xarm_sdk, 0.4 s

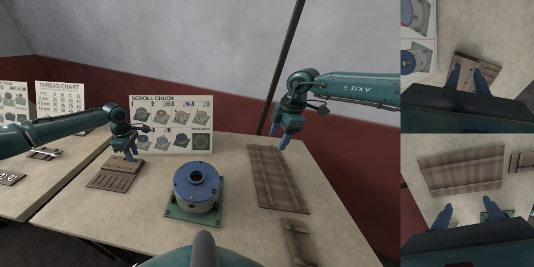R 509 -272 201, 1 0 -100, -100 4 -1, 71. L 522 303 87, -1 -1 -100, -100 3 1, 31. Base. Camera 116 2 518, 80 2 -60, 2 -100 0
right.set_servo_cartesian([508.5, -272.1, 201.0, -179.7, -0.1, -92.2])
right.set_gripper_position(551)
left.set_servo_cartesian([521.5, 302.7, 86.8, 179.7, -0.3, -91.7])
left.set_gripper_position(242)
base.move(0.0, 0.0, 0.0)

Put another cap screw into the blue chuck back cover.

right.set_servo_cartesian([508.5, -272.0, 200.6, -179.6, -0.1, -92.2])
left.set_servo_cartesian([554.6, 370.3, 57.3, 179.9, -0.1, -69.8])
left.set_gripper_position(245)
base.move(0.0, 0.1, 0.0)
